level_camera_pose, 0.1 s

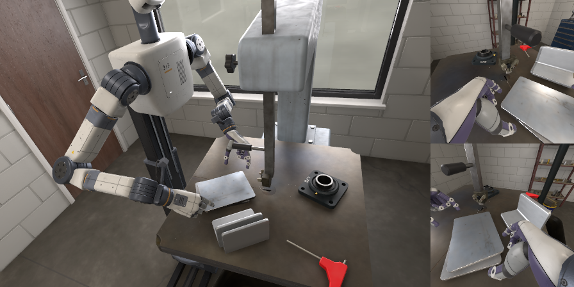R -146 672 578, 21 83 52, 92 2 -40, 54, tips 15 0 124, 15 93 125, 6 44 74, -10 40 66, -21 39 60. L 0 672 763, -24 83 -51, -91 -2 41, 53, tips 15 0 124, 15 -93 125, 6 -44 74, -10 -40 66, -22 -39 60. Base. Camera 731, -8 59 80, 99 13 0
R464668394521583552592502460054t500500500i500500500m500500500r500500500l500500500 L500668441476583449409498541053t500500500i500500500m500500500r500500500l500500500 B500500500

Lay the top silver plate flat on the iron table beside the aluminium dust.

R465671393516583554591508460054m501500500r500500501l501500500 L500671441471583451409492540054m500500501r500500501l501500500
